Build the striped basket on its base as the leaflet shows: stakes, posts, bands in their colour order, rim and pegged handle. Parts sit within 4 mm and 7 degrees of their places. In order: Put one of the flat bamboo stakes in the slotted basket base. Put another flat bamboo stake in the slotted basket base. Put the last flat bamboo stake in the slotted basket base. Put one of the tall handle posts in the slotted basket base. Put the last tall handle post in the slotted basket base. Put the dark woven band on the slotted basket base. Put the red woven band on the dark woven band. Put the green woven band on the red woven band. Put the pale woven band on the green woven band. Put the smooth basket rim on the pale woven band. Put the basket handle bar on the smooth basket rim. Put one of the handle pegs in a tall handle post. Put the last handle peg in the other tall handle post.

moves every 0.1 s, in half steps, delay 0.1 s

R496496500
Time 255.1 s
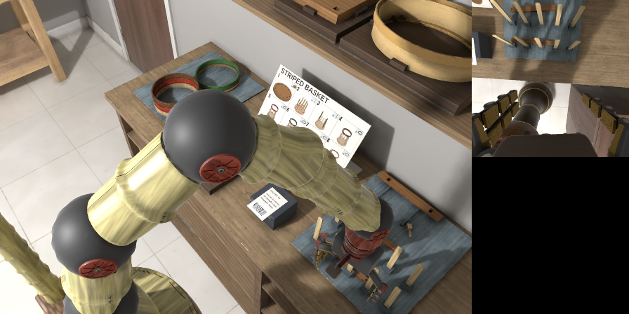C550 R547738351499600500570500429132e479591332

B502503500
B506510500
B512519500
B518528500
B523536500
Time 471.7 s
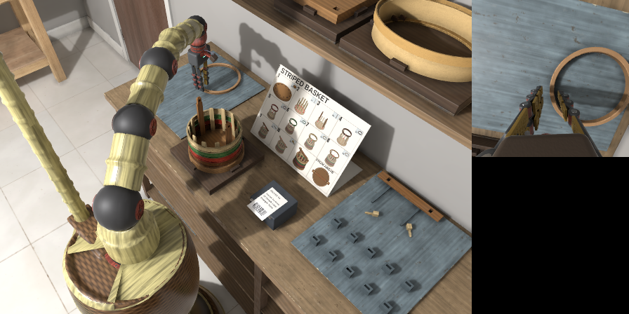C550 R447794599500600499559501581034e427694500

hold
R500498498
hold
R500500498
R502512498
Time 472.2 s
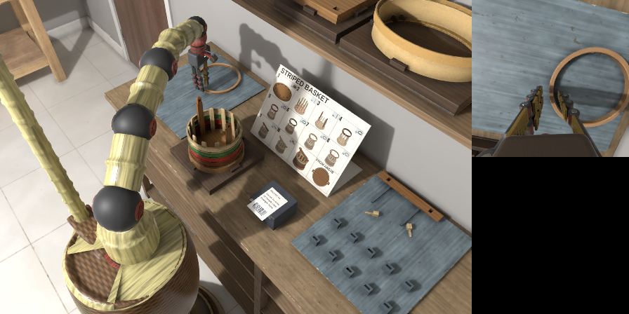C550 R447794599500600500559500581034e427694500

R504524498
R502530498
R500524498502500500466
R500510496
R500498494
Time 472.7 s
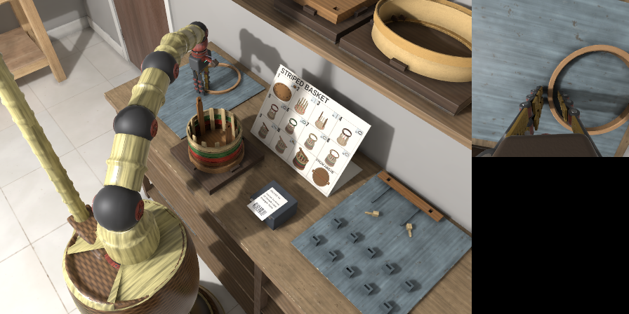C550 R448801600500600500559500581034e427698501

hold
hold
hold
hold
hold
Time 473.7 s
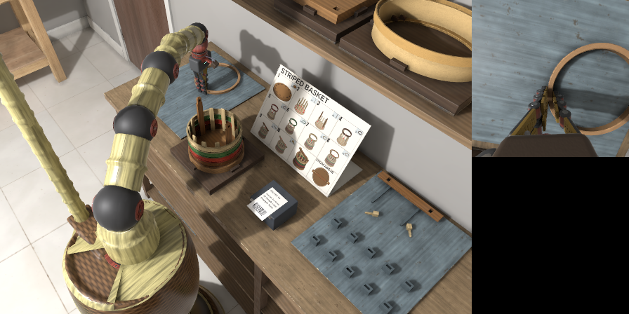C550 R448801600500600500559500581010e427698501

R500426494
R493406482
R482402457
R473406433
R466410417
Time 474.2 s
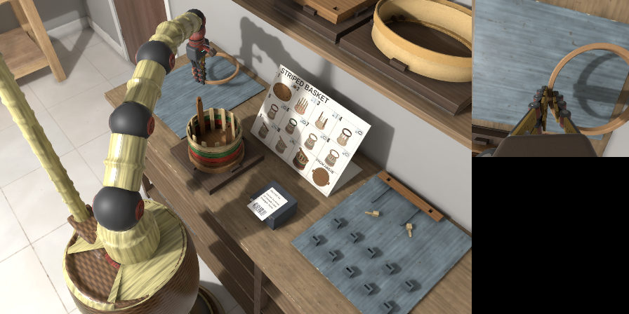C550 R446783596500600501559499581010e426683495

R462416410
R460420406
R462422406
R462420404
R462420404
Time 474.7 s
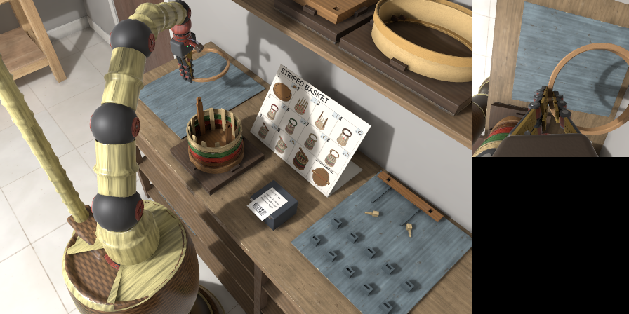C550 R436761572500600502559498581010e419653474

R460420404
R464424402
R477430395
R495442388
R515460381
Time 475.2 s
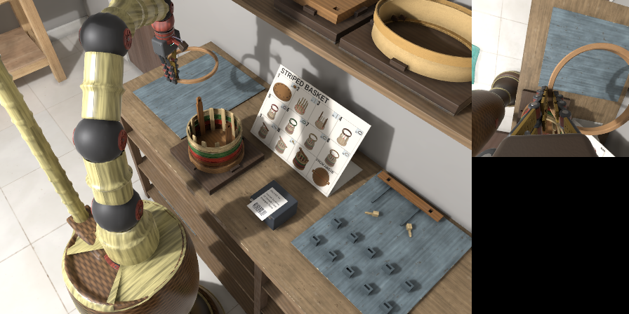C550 R427741545500600501559499581010e413634447

R533478380
R545490382
R551496382
R553498382
R553498384
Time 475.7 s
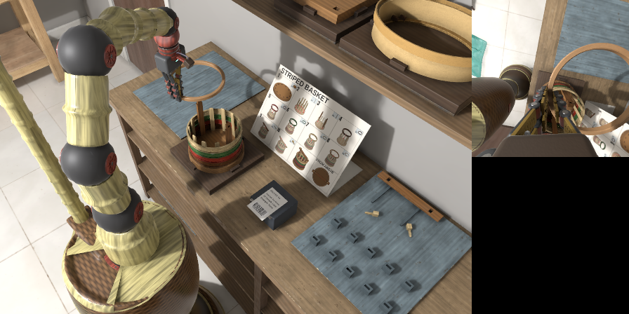C550 R437736511499600501559499581010e412624415

R549500390
R544500404
R531498431
R518498459
R509498482
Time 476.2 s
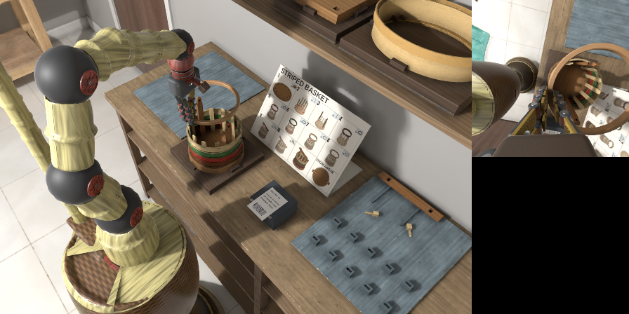C550 R447737488499600501559499581010e408623401

hold
hold
hold
hold
R502502496498500498500
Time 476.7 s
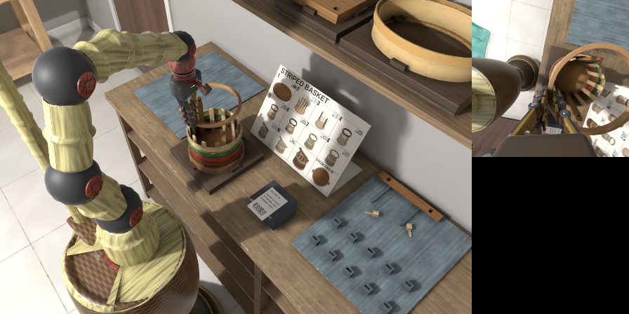C550 R448737486500600500559500581010e408623401

R504510498496500498500
R504518498
R502522498498500500500
R500532496
R500544496
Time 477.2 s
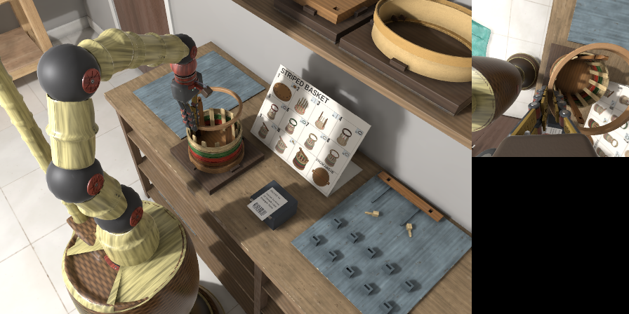C550 R449741486500600497559502581010e409623404

R500552496
R500552498
R500544498
R500532496
R500524496
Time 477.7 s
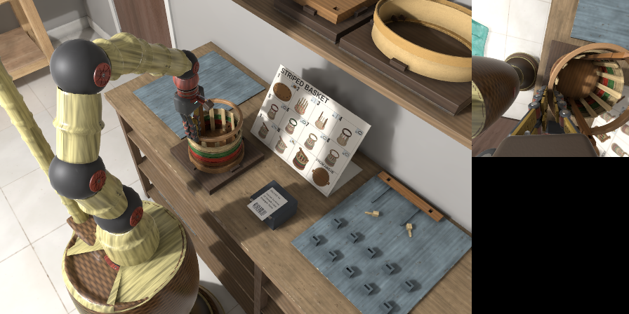C550 R449755486500600497559502581010e412625411

R500520496
R500516498
R500514498
R500510496
R500508496
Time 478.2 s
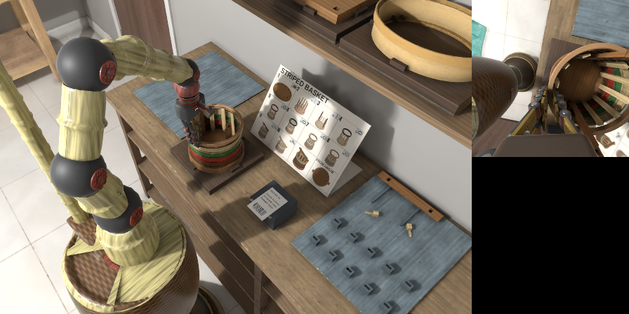C550 R449761486500600497559502581010e414627414

hold
hold
hold
R500498498500500500517
hold
hold
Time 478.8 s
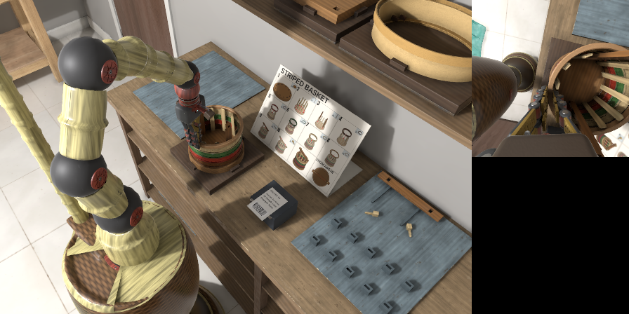C550 R449763486501600497559502581010e414627415

hold
hold
hold
hold
hold
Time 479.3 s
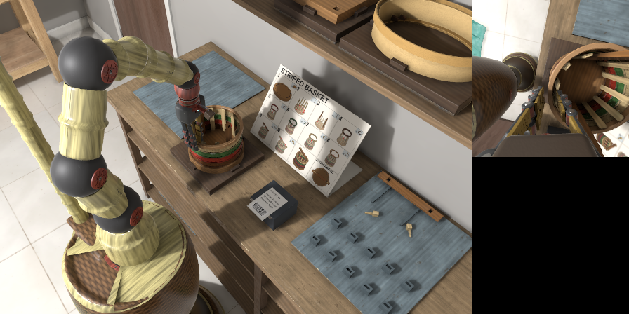C550 R449763486501600497559502581028e414627415

R500492496
R500484496
R500474498
R500462498
R500458498
R500468496
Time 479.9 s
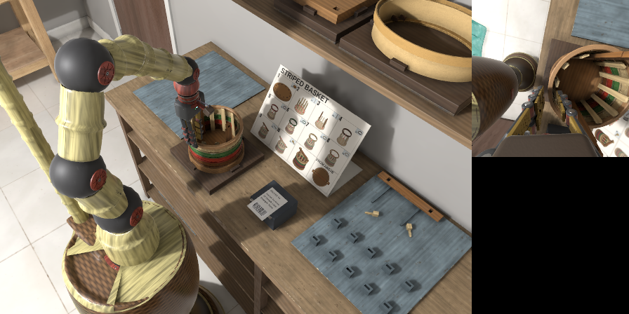C550 R449758486501600497559502581028e413626412

R500482496
hold
hold
hold
B500497500
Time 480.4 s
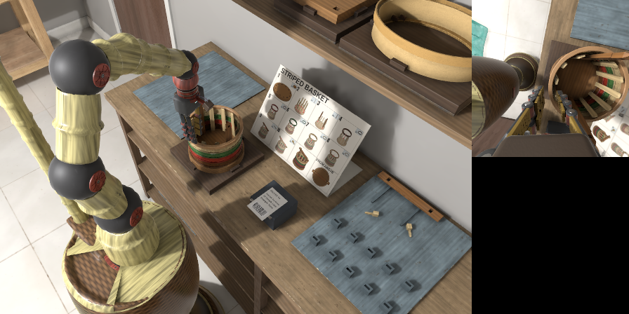C550 R449754486501600497559502581028e412625410

B499490500
B498480500
B496469500
B495459500
B495451499
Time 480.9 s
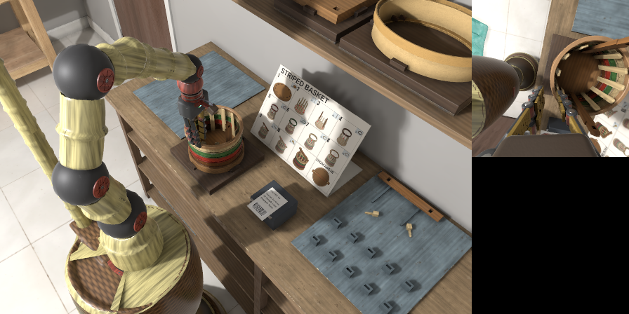C550 R454754480501600497559502581028e417625403

R502496498 B494445499
B493441500
B493438500
B493438499
B493440499
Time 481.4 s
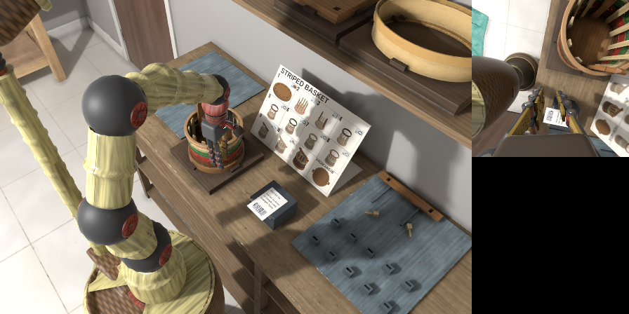C550 R473753456501600497559502581028e436625379

B494444500
B494449500
B495457499
B496466499
B497476500
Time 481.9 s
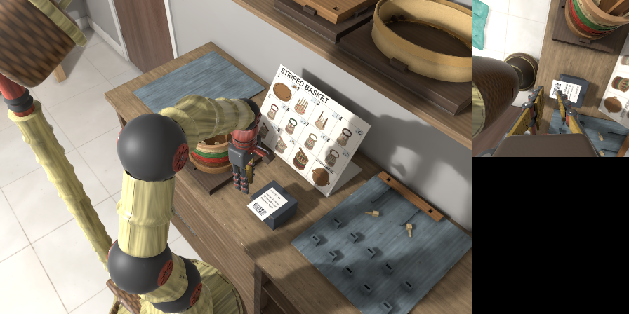C550 R492753432500600497559502581028e454625357

B499487500
hold
hold
hold
hold
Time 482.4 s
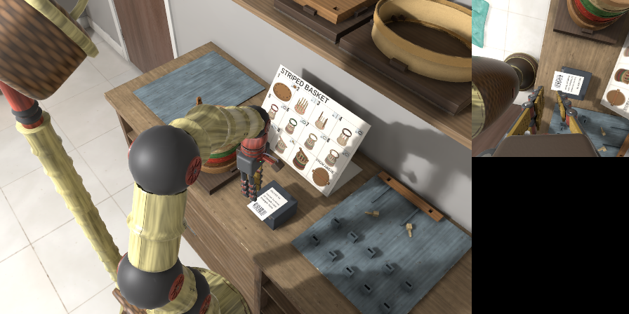C550 R496753428500600497559502581028e459625352

hold
hold
hold
hold
R516500499500500500515
